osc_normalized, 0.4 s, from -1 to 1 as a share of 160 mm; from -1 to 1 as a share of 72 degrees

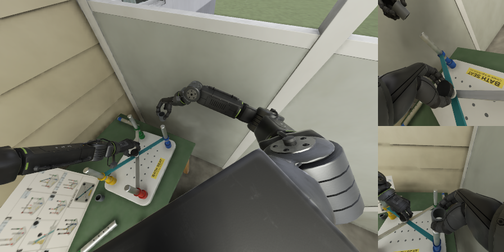R 518 -110 363, -18 59 -78, 96 29 0, 27, tips 12 17 104, 20 55 106, 5 57 106, -8 36 47, -18 35 43. L 495 89 195, 1 -1 -100, -33 94 -1, 33, tips 12 -15 105, 20 -61 105, 5 -61 105, -8 -33 49, -18 -34 44. Base. Camera 117 -35 834, 49 -28 -82, -49 -87 0

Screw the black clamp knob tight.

[0.002, 0.001, -0.001, 0.000, 0.000, 0.000, 0.71, 0.000, 0.000, 0.000, 0.000, 0.000, 0.000, 0.000, 0.000, 0.000, 0.000, 0.000, 0.000, 0.000, 0.000, 0.000, 0.004, 0.002, 0.003, 0.001, -0.003, -0.641, 0.55, 0.000, 0.000, 0.000, 0.000, 0.000, 0.000, 0.000, 0.000, 0.000, -0.006, -0.006, -0.011, 0.000, -0.001, -0.006, 0.000, 0.000, 0.000]
